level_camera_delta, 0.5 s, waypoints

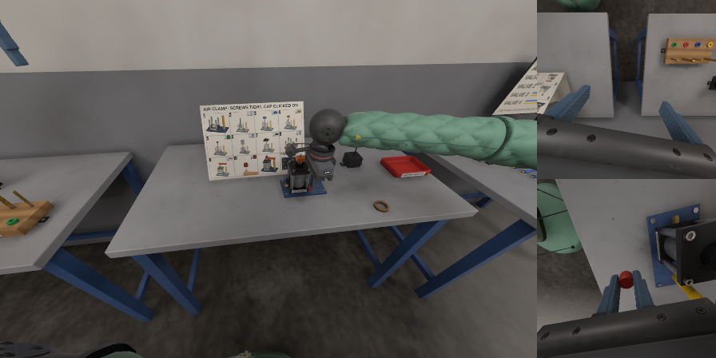R 147 401 429, 0 100 0, -13 0 99, 21. L -599 55 466, 0 100 0, -99 0 10, 110. Base. Camera 503, 0 65 76, 100 0 0

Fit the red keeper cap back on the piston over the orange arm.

R475420575500500500479 L500501500500500500500 B500500500
